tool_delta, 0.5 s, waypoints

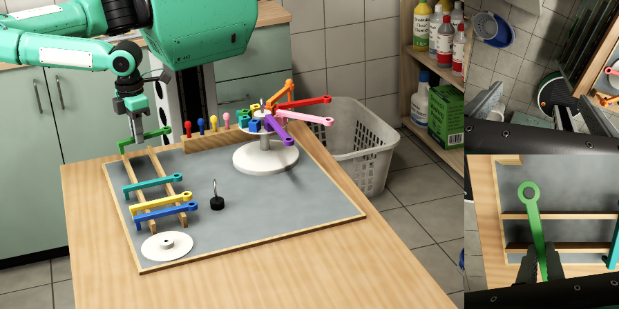R -311 830 1731, 0 100 -1, 46 -1 -89, 13. L 370 555 1897, 0 100 0, -90 0 -44, 110. Base. Camera 1794, -4 46 89, 100 9 0

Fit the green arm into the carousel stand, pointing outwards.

R589528454500501400487 L501499501 B500500500
